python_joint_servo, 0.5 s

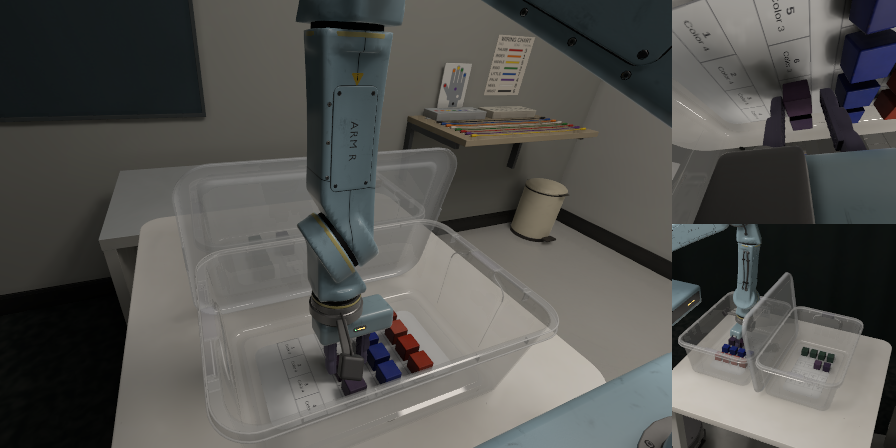R joints -21 58 1 125 22 4 -1, 396 148 30, -11 0 -99, -1 -100 0, 36. Torso joints 595. Base. Camera 100 298 441, 79 -37 -49, -39 -92 6
arm.servo_j([-0.370, 1.019, 0.026, 2.176, 0.384, 0.061, -0.024])
arm.gripper.move(0.036)
torso.move(0.595)
base.move(0.000, 0.000, 0.000)

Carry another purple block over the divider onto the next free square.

arm.gripper.move(0.000)
